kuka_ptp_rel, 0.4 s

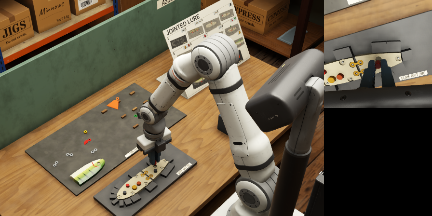R joints -2 23 128 0 29 14, 461 16 65, -1 0 -100, -19 -98 1, 10. Torso joints 471. Base. Camera -351 843 1312, 52 -55 -66, -73 -69 0

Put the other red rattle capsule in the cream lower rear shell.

PTP_REL {A1 0.12, A2 1.91, A3 0.12, A4 -0.03, A5 -2.03, A6 -0.09}
GRIP(7.6)
